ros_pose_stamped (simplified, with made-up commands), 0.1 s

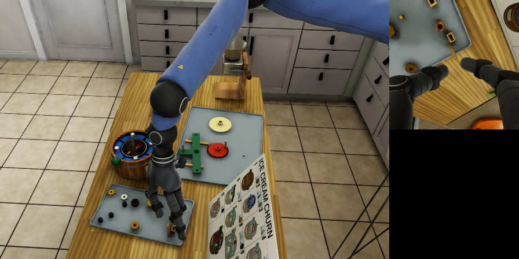R 769 100 110, -5 29 -96, -83 52 20, 52, tips 0 -20 177, 15 19 178, -15 90 178. Base. Camera 581 627 947, 14 -73 -67, -98 -20 1
pose: {position: {x: 0.7687, y: 0.0998, z: 0.1101}, orientation: {x: -0.469, y: 0.870, z: 0.142, w: 0.048}}
gripper: {position: 0.0522}
thumb: {thumb_x: 0.0000, thumb_y: -0.0201, thumb_z: 0.1765}
index: {index_x: 0.0152, index_y: 0.0188, index_z: 0.1777}
middle: {middle_x: -0.0152, middle_y: 0.0903, middle_z: 0.1785}
base: {forward: 0.0000, left: 0.0000, turn_left: 0.000}

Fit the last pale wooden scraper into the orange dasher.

pose: {position: {x: 0.7661, y: 0.1013, z: 0.1042}, orientation: {x: -0.468, y: 0.870, z: 0.144, w: 0.048}}
gripper: {position: 0.0520}
index: {index_x: 0.0152, index_y: 0.0189, index_z: 0.1777}
middle: {middle_x: -0.0152, middle_y: 0.0902, middle_z: 0.1785}
base: {forward: -0.0001, left: 0.0000, turn_left: 0.000}
